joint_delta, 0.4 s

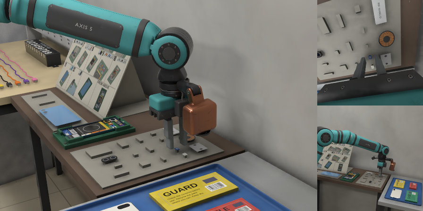R joints 55 20 87 0 72 51, 511 -648 33, 0 0 -100, 96 -28 0, 26. Camera -235 -1386 504, 64 68 -34, 71 -70 -6

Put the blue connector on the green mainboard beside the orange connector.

R500501508501488503500
